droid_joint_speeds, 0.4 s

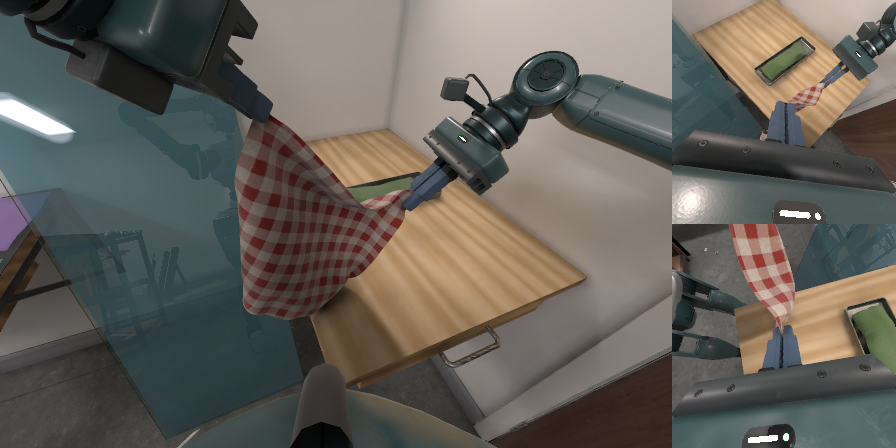R joints 93 55 -82 101 129 -74 -61, 433 -128 1008, -13 68 -72, 97 25 7, 2. L joints 142 45 -91 129 101 -69 57, 361 62 1173, 64 -36 -68, -55 -83 -7, 2. Torso joints 316. Base. Head -2 42. Camera 113 -3 1251, 74 -3 -67, -4 -100 0

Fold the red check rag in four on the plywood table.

[0.40, 0.05, -0.07, 0.02, -0.07, -0.44, 0.16, 0.97, -0.22, 0.16, 0.14, 0.10, 0.20, 0.23, -0.50, 0.97, -0.002, 0.000, 0.000, 0.000, 0.00, 0.00]
